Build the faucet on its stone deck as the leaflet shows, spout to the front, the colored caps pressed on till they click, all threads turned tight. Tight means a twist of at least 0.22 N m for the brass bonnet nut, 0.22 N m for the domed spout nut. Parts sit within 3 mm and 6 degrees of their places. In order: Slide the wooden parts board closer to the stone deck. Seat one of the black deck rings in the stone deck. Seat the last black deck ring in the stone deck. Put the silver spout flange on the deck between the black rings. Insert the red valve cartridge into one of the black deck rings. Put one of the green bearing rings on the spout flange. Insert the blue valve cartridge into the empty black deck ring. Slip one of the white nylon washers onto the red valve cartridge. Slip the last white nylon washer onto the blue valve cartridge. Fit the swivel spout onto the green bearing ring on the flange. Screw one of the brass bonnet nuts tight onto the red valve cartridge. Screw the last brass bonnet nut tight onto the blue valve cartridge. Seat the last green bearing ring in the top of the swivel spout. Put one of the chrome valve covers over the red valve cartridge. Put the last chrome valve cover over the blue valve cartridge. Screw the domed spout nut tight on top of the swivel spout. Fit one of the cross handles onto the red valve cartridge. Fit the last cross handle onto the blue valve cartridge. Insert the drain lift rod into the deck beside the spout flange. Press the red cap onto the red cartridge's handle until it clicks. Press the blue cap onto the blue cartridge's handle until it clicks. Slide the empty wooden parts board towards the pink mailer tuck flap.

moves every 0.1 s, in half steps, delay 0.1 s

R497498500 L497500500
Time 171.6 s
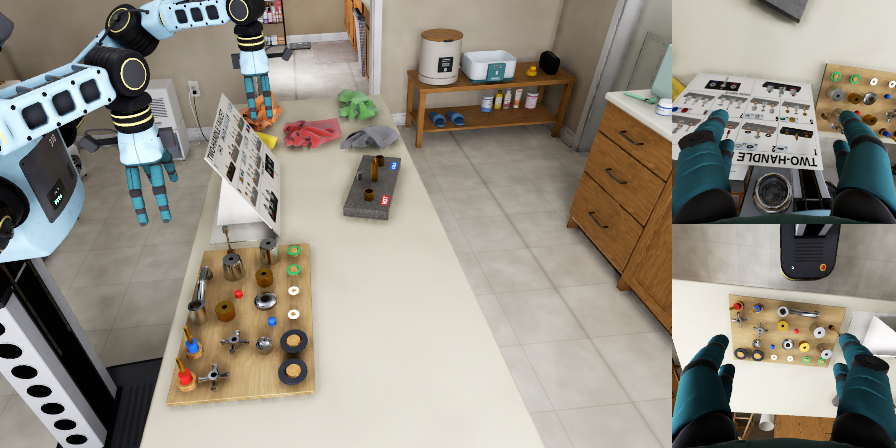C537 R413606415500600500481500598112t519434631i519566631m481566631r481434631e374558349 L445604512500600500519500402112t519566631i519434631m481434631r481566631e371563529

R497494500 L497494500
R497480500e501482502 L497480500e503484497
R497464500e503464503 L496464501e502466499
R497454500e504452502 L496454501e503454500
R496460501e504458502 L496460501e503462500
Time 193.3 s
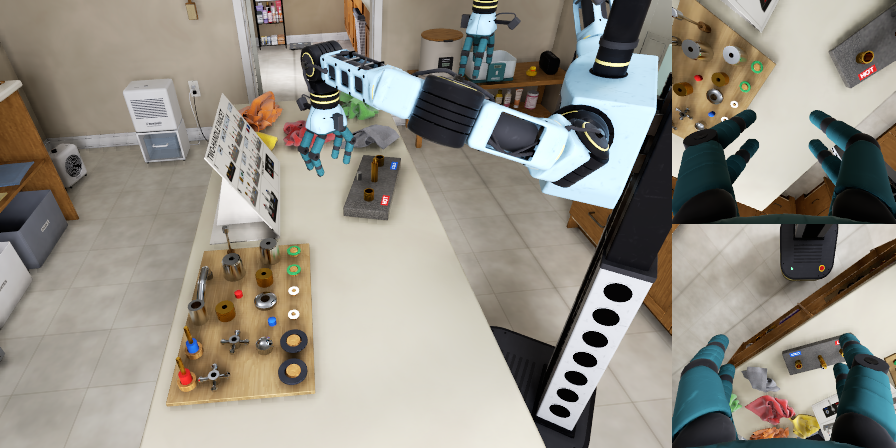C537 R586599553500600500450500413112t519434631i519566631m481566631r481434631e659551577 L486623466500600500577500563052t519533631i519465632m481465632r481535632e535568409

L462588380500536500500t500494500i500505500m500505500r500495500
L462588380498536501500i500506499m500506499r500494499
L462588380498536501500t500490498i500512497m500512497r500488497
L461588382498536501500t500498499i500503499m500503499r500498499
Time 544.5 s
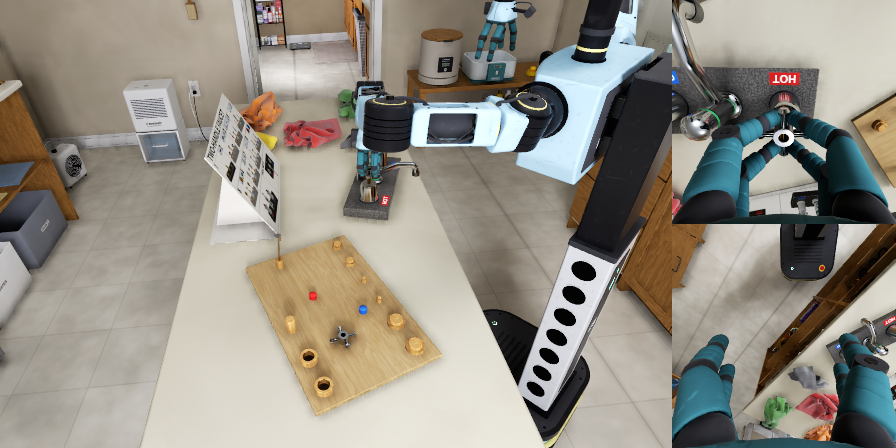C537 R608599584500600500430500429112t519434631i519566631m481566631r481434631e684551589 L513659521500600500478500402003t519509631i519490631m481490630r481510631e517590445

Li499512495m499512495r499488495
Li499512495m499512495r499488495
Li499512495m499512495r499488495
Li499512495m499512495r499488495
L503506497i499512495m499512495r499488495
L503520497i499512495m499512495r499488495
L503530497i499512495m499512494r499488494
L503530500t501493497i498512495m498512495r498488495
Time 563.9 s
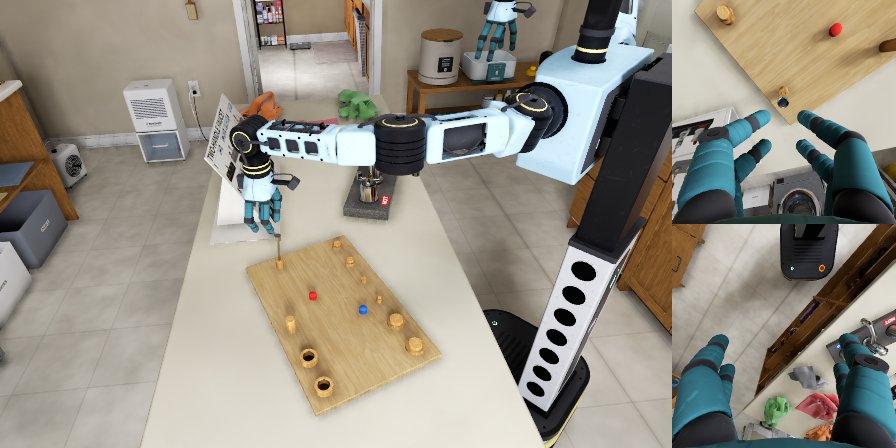C537 R608599584500600500430500429112t519434631i519566631m481566631r481434631e684551589 L449653456500600500480500402027t518522631i519478631m481478631r481522631e521593430

hold
hold
L504498502
L505496503
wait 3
L506512500
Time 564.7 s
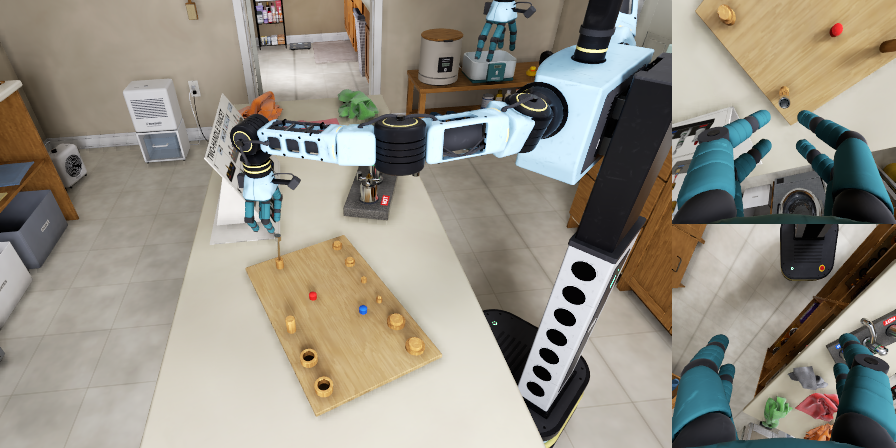C537 R608599584500600500430500429112t519434631i519566631m481566631r481434631e684551589 L449653456500600500480500402027t518522631i519478631m481478631r481522631e521593430

L508528501
L508542501
L508546501
L507542499
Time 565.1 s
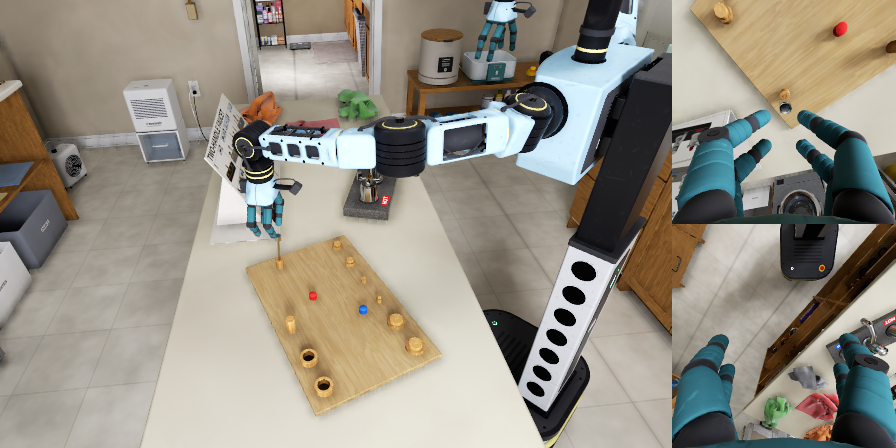C537 R608599584500600500430500429112t519434631i519566631m481566631r481434631e684551589 L450656457500600500480500402027t518522631i519478631m481478631r481522631e522594430

L506534500
hold
hold
hold
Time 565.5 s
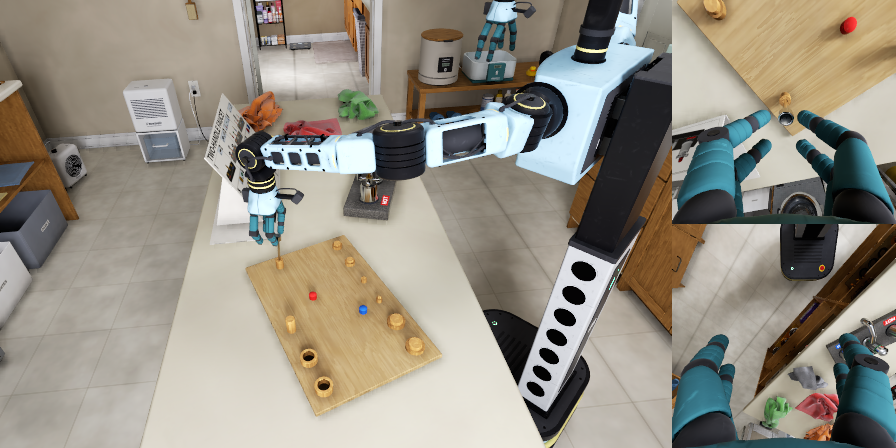C537 R608599584500600500430500429112t519434631i519566631m481566631r481434631e684551589 L450663457500600500480500402027t518522631i519478631m481478631r481522631e521595430

Lt500494500i500505500m500505500r500495500
hold
Lt500494500i500505500m500505500
Lt500494500i500505500m500505500r500495500
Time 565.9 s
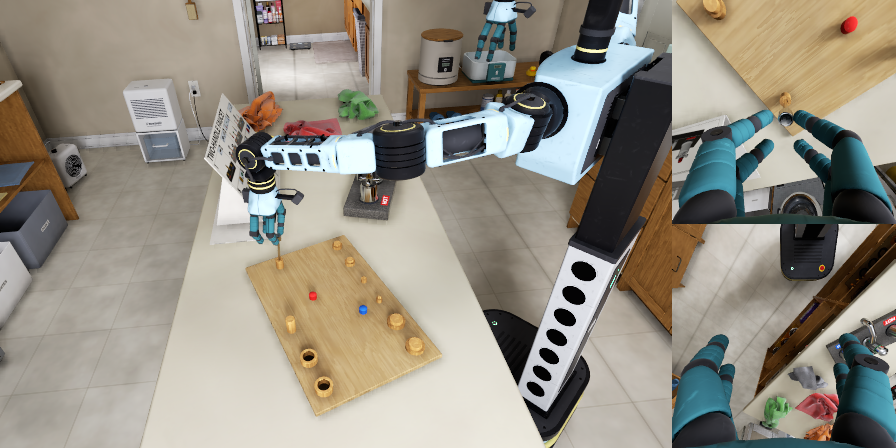C537 R608599584500600500430500429112t519434631i519566631m481566631r481434631e684551589 L450663457500600500480500402019t518517631i519482631m481482631r481518631e521595430

Lt500494500i500505500m500505500r500495500
Lt500494500i500505500m500505500
Lt500500499i500500499m500505500r500495500
Li500500499m500505500r500495500
